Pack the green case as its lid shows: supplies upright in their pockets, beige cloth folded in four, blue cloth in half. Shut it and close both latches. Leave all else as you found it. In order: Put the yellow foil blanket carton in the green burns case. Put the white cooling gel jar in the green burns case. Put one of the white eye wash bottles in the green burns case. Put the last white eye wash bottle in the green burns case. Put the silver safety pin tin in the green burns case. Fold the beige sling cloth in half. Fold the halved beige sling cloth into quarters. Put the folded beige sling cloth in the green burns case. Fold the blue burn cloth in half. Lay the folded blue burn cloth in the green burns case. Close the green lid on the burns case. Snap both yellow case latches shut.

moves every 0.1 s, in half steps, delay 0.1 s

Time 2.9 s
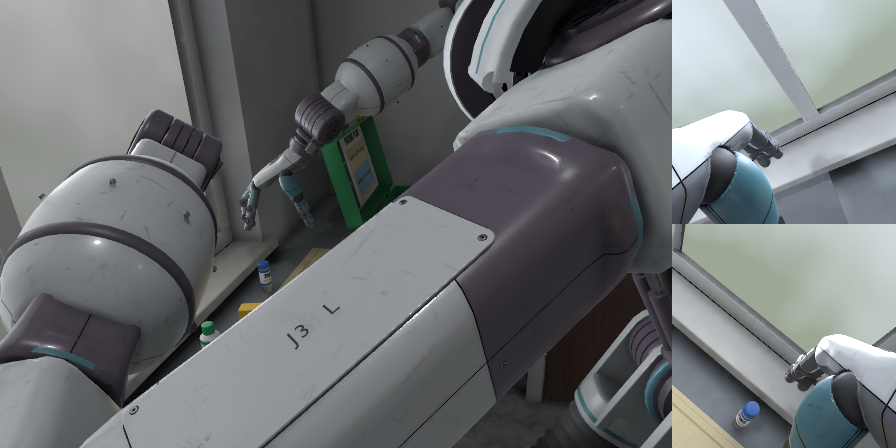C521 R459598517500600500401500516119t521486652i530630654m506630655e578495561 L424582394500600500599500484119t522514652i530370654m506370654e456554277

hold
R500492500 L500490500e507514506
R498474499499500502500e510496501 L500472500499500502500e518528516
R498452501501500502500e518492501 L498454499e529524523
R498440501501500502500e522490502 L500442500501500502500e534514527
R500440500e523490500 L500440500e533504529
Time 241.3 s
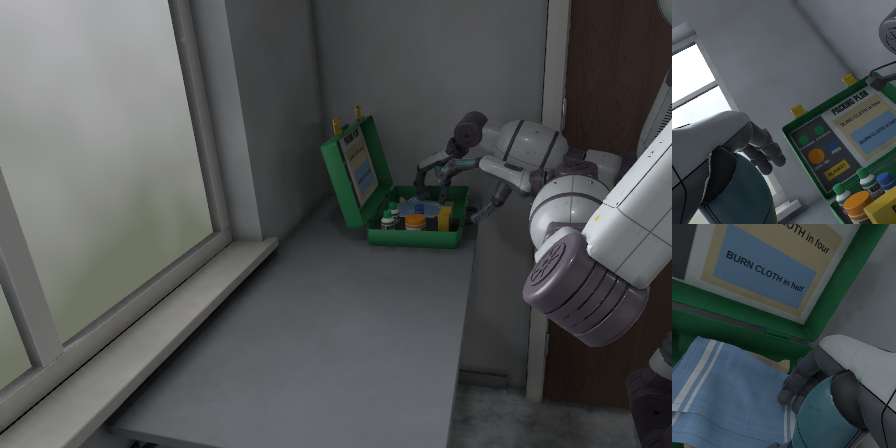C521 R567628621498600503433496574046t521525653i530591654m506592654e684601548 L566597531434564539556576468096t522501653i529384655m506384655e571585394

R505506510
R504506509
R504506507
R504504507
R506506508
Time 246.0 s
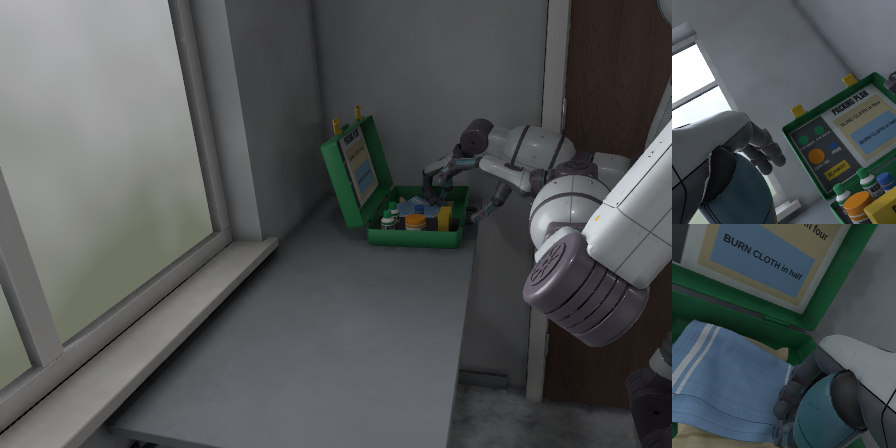C521 R570632622496600504433494574004t522548651i530573653m506574653e688602546 L566597531434564539556577468096t522501653i529384655m506384655e571585394

R502500501t500496502
hold
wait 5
R499498502t500497501i500501501m500501501
R499494502t500492501i500506501m500506501
R497492503t500487500i500511500m500512500
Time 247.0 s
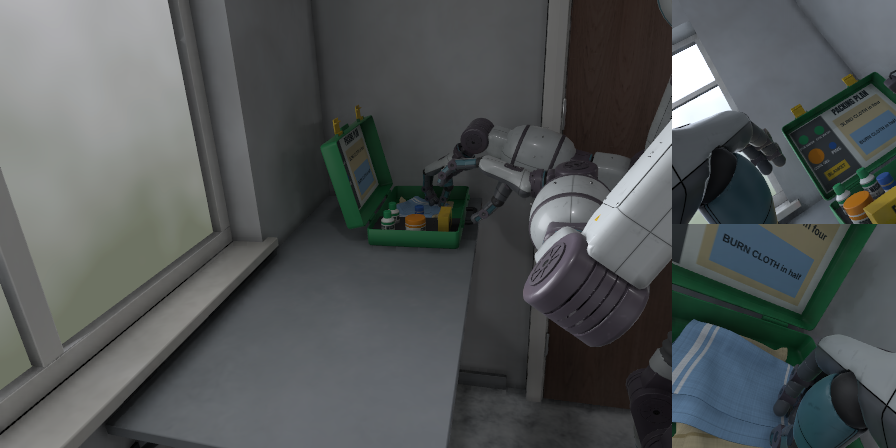C521 R571632622496600504433494574012t522543653i530575655m506574654e688602546 L566597531434564539556576468096t522501653i529384655m506384655e571585394

R496492505t500487500i500511500m500512500
R494494507498502499500i500508500
R494498507m500504500
R494500507
R496502505
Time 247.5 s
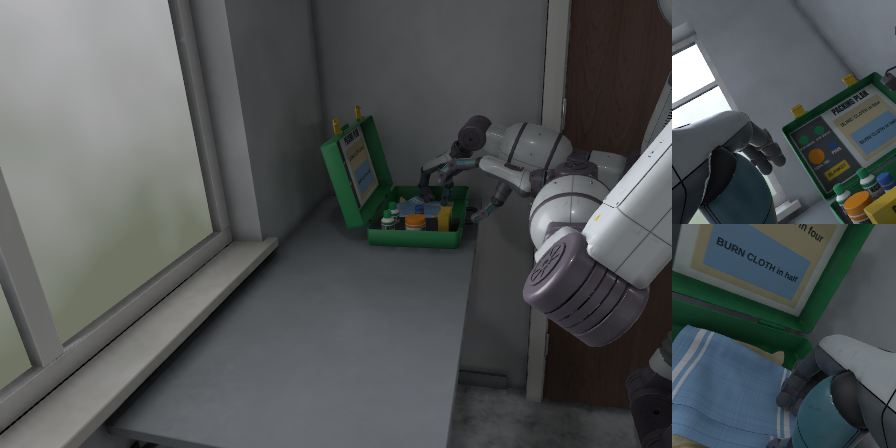C521 R569631624497600504434495575038t522529653i530588655m506588654e686602548 L566597531434564539556577468096t522501653i529384655m506384655e571585394

R497502503
R499504502498500499500
R499504502
R499506502
R500508500
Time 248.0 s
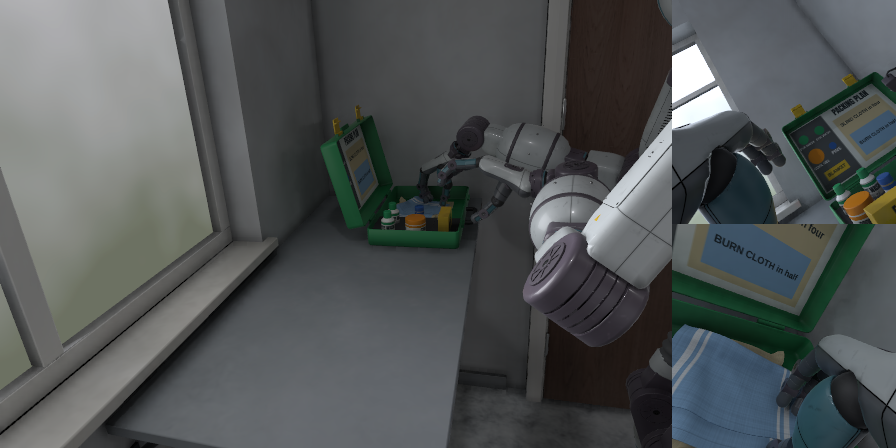C521 R569631625497600503434496575039t522529653i530588655m506588654e685601548 L566597531434564539556577468096t522501653i529384655m506384655e571585394

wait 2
R500504500
hold
Rt500502500i500497500m500499500
R501504498t500504500i500495500m500495500
R503504497t500504500
R504504495t500505499i500496499m500499500
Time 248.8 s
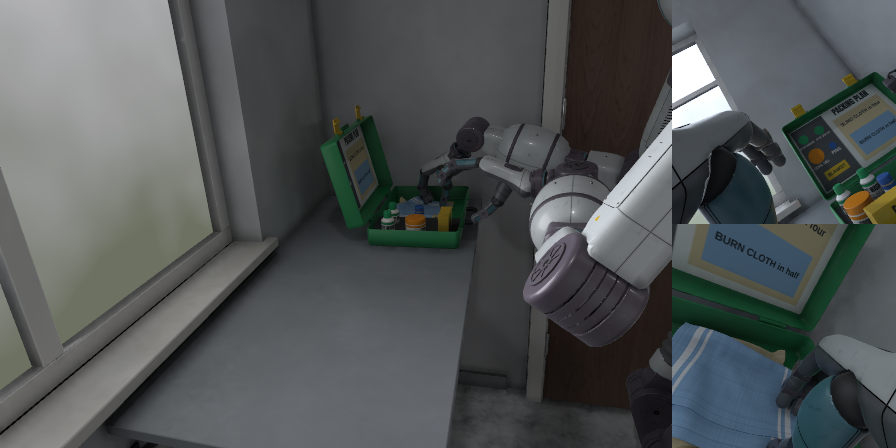C521 R569632625497600503434496575036t521530653i530585655m506587654e685601548 L566597531434564539556576468096t522501653i529384655m506384655e571585394

R504504495t501516496i500490497m500496498
R503504497t502523494i500485496m500494498
R503504497t502517496i500490498m500495499
R503500497t501505499i500497500
Rt499496502i500502501
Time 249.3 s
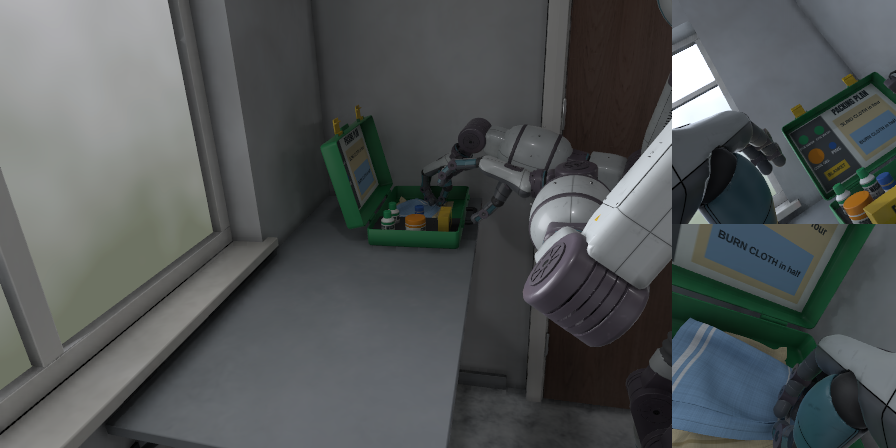C521 R570633623497600503434496575003t523551648i530570651m506579653e687602547 L566597531434564539556576468096t522501653i529384655m506384655e571585394

Rt499493503i500503502m500499501
Rt499493503
R500502500i500502501
Rm500499500
Rt500497501
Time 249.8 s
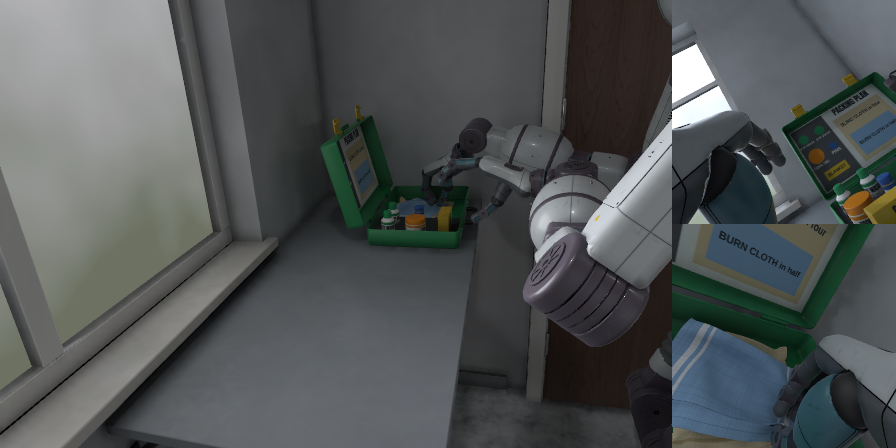C521 R570632623497600503434496575012t522544652i530573653m506578654e687602547 L566597531434564539556576468096t522501653i529384655m506384655e571585394

hold
Rt500497501i500502501
Rt500497501
Rm500500501
Rt500497501
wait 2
R500480500
R498454499501498498500t500495501i500503501m500501500
R487426496500494500500t500492501i500507501m500505500
R478412489500490500500t500490500i500510500m500507500
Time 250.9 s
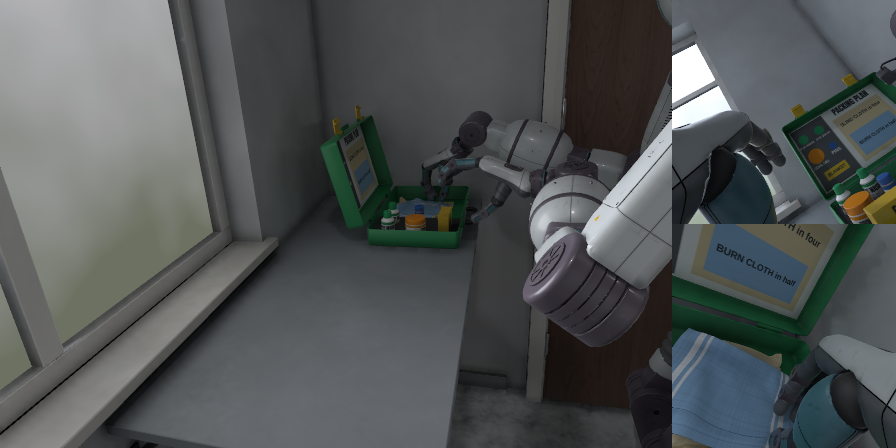C521 R570626623497600503433496574018t521539653i530576655m506579655e687601548 L566597531434564539556577468096t522501653i529384655m506384655e571585394

R470402487500486500500t500492500i500508500m500506500
R467398486500484500500
R465398485500482500500i500502500
R465400485499482498500m500501500
R461400484499482498500
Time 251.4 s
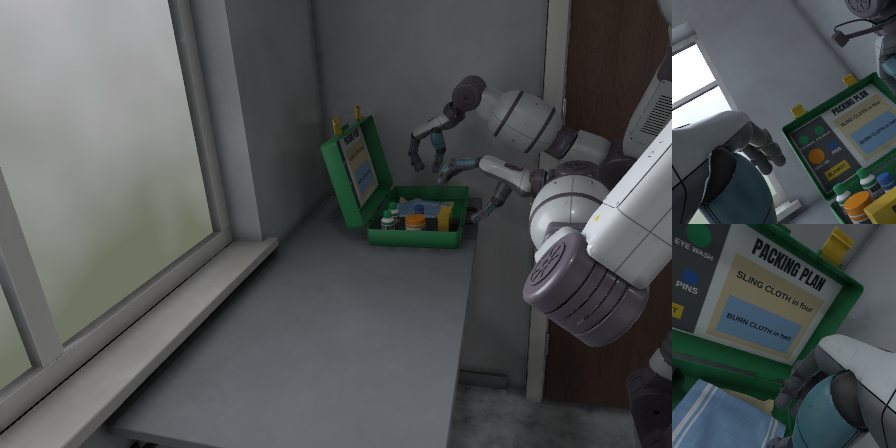C521 R561599619496600504423495564035t521530653i530586655m506586655e679596559 L566597531434564539556577468096t522501653i529384655m506384655e571585394

R458402488498484499500
R453404488498482499500
R449406489497482497500
R445406490497482497500
R441410489497484497500
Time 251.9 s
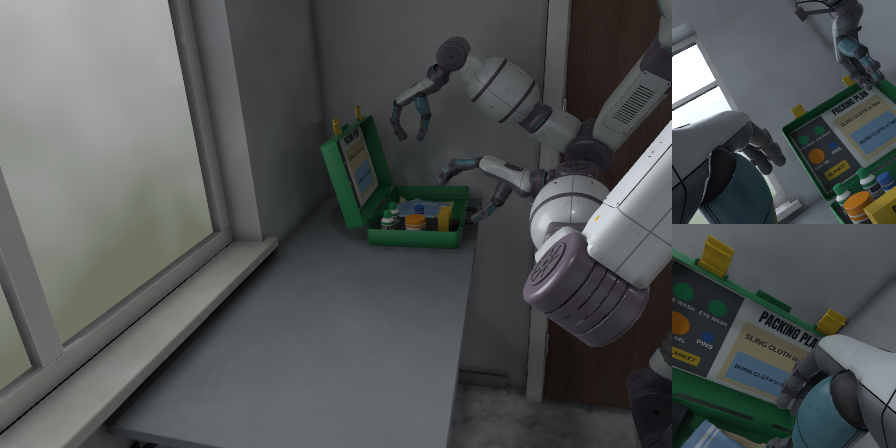C521 R549573616498600502414497551036t521530653i530586655m506586655e663586572 L566597531434564539556577468096t522501653i529384655m506384655e571585394

R432416490497484495500
R424426496496484493500
R410444503493486488500
R398464508492490485500
R391478510492492483500
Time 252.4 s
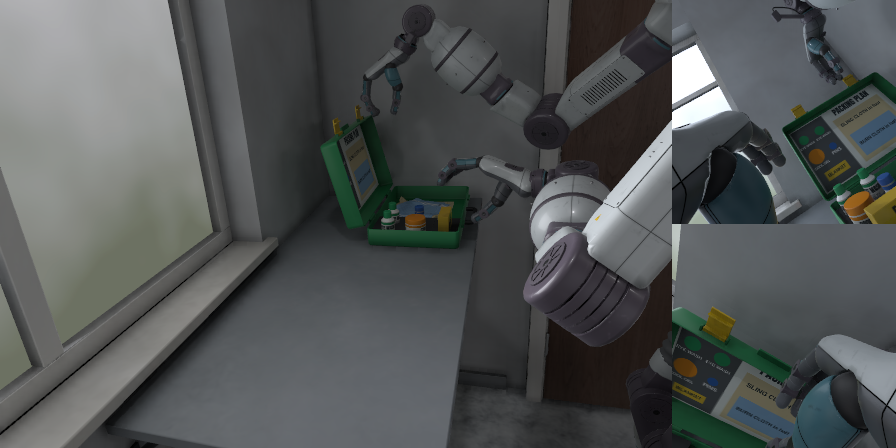C521 R531555615505600499408505539036t521530653i530586655m506586655e638569582 L566597531434564539556577468096t522501653i529384655m506384655e571585394

R390488512494494484500
R394496513494496484500
R405506510496496486500
R438524507498496491500
R470536504
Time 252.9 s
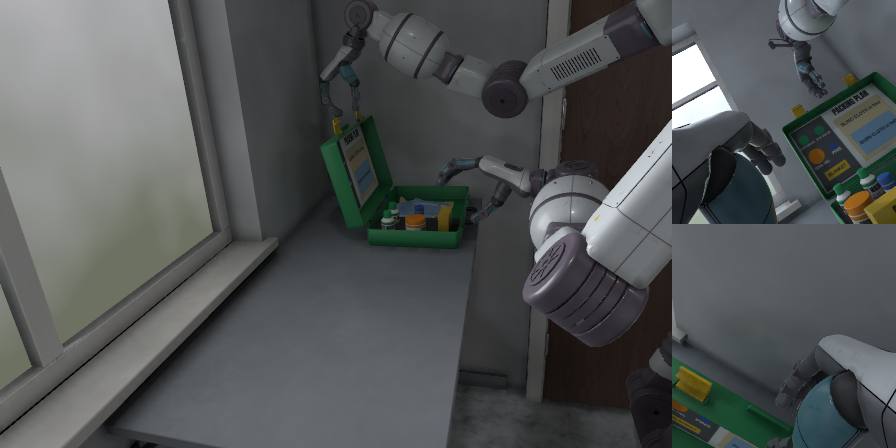C521 R502553618523597492409525532036t521530653i530586655m506586655e610545580 L566597531434564538556577468096t522501653i529384655m506384655e571585394

R493530502
hold
hold
R498500499
R498504499t500502500i500498500m500498500
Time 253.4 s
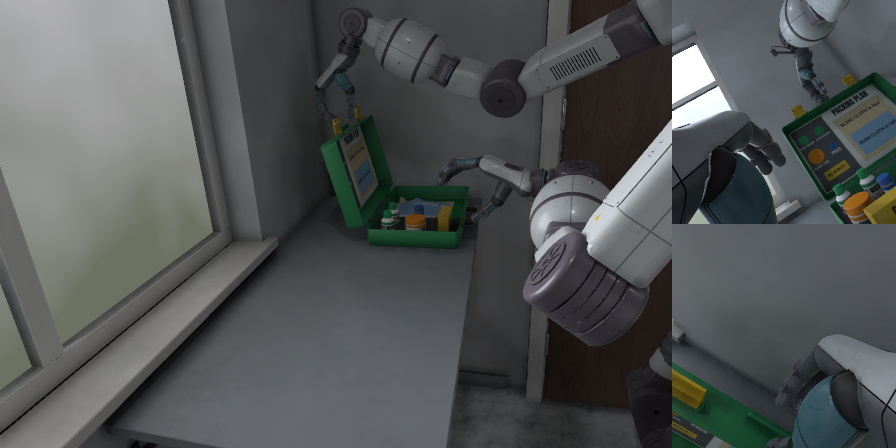C521 R501557618523597492408524532036t521530653i530586655m506586655e607544579 L566597531434564539556577468096t522501653i529384655m506384655e571585394

R502514499t500505500i500494500m500495500
R506524500t500505500m500495500
R509528498t500505500i500494500m500495500
R507524498t500504500i500494500m500495500
R502514499t500504500i500494500m500495500
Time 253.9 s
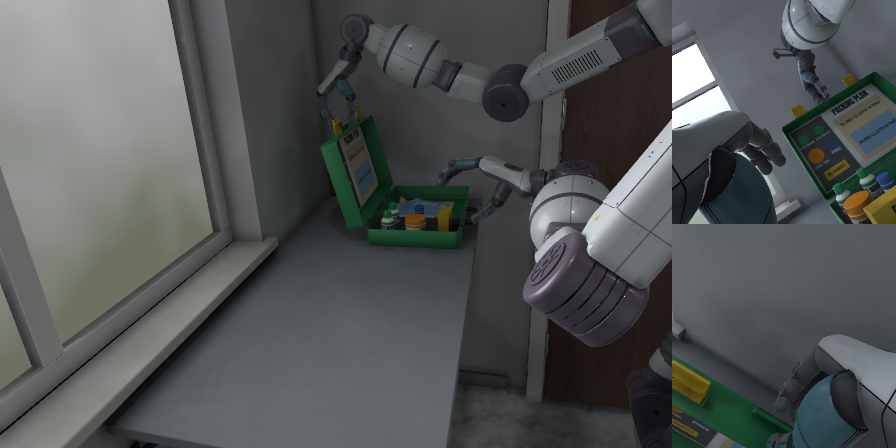C521 R501561618523597493408524532025t522535653i530580655m506581655e609547579 L566597531434564539556576468096t522501653i529384655m506384655e571585394

Rt500504500i500494500m500495500
Rt500505500i500494500m500495500
Rt500505500i500499500m500495500
Rt500505500m500494500
Rt500505500m500494500
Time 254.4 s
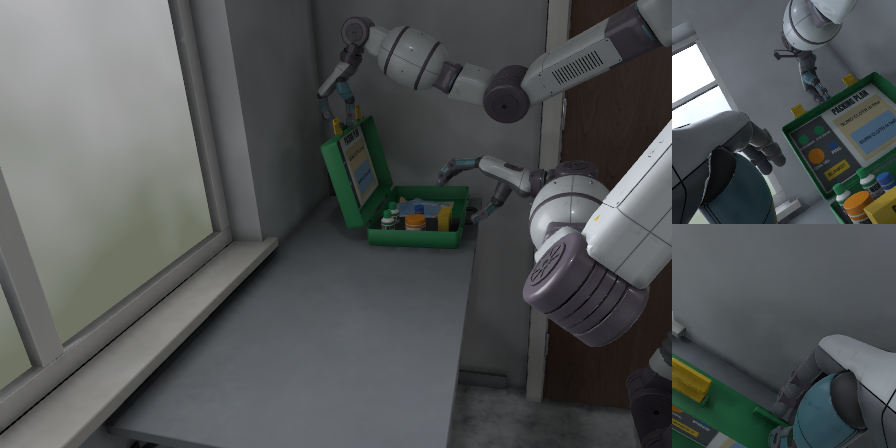C521 R502563618523597493408524532011t522542653i530573655m506573655e610548579 L566597531434564539556576468096t522501653i529384655m506384655e571585394

Rt500505500m500499500
R502502499t500505500
R507500498499500502500t500506499m500501499
R516496494503500505500t500503499i500496499m500497499
R528492491503500511500t501508497i500491497m500494498
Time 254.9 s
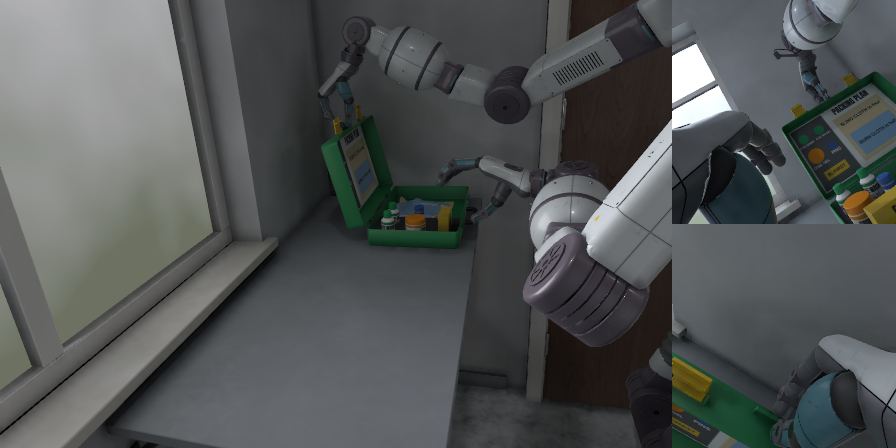C521 R502563618522597493408523532005t522548653i530575655m506572655e610548579 L566597531434564539556576468096t522501653i529384655m506384655e571585394

R541490487506500516500t501510496i500490497m500493498
R558486481508500523500i500494498e571570498
R571486477509500528500t501511496i499494498
R583490472509500532500t501512496m501494497
R588494470511500532500t501513495i499493497
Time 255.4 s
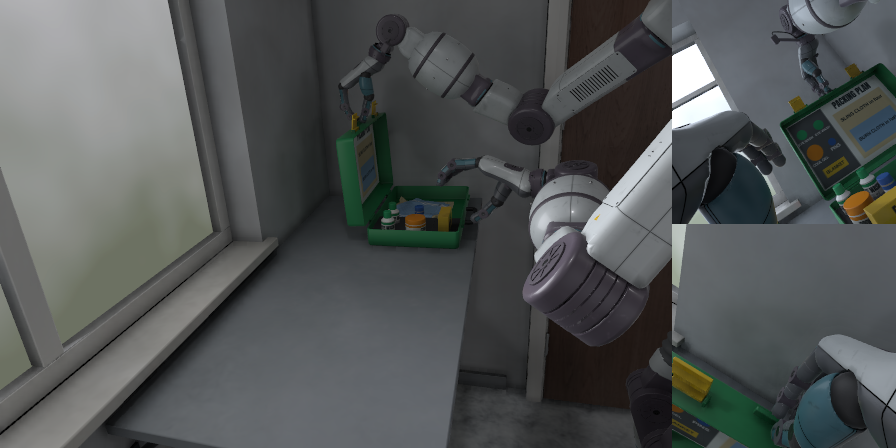C521 R515559613502600500405501532001t521549653i530570654m505571655e627564579 L566597531434565539556576468096t522501653i529384655m506384655e571585394

R590500470511500534500
R590506470509500534500t502515495i500492497m501493497
R588512470509500534500
R586518469511500534500t502516494i500491497m500492497
R582524470511500532500e622570425
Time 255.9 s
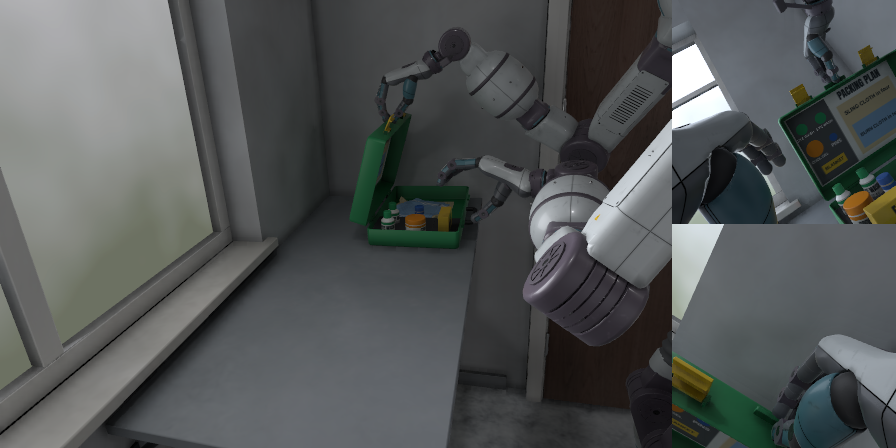C521 R537560606470595511410468531001t521549653i530570654m506570655e659586571 L566597531434565539556576468096t522501653i529384655m506384655e571585394

R575526472510500530500
R563526477509500526500
R549524481506500521500
R535518487504500516500
R522512490503500511500
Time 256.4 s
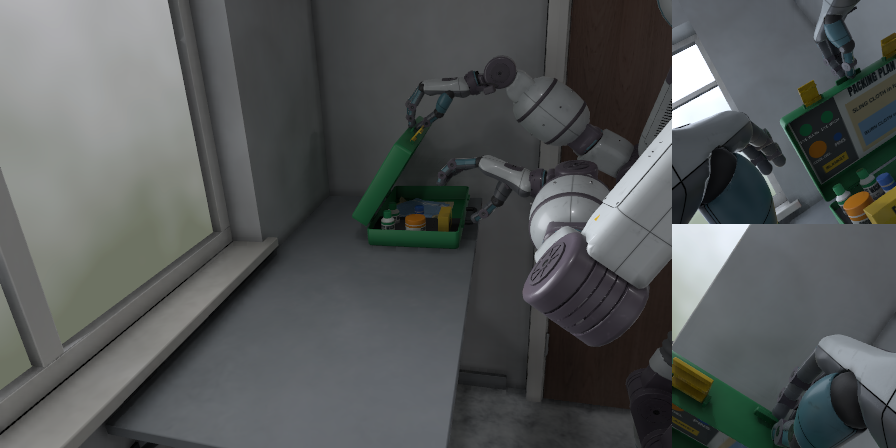C521 R553565600449584518420446527001t521549653i530570654m505570655e688599552 L566597531434564539556576468096t522501653i529384655m506384655e571585394

R510506495
R503502497
hold
hold
R506502495503500511500t501508498i500496499m501496499
R512506493506500521500t500499500i500499500m500499500
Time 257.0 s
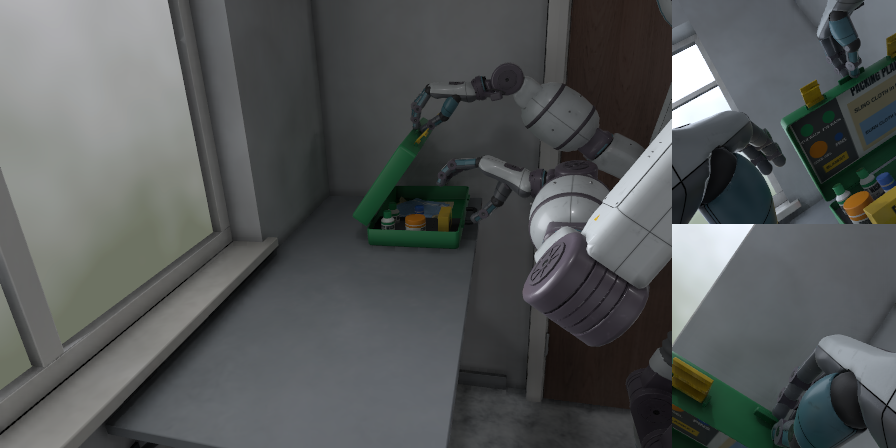C521 R556567599445581519423442526001t521549653i530570654m505570655e693601548 L566597531434564539556576468096t522501653i529384655m506384655e571585394

R515508492508500523500i500501500m500501500
R512506493508500523500
R512508495505500518500t501501500i500502500m500502500
R514510496503500511500t501500500i500502500m500502500
R516512496502500507500t500495500i500505500m500505500
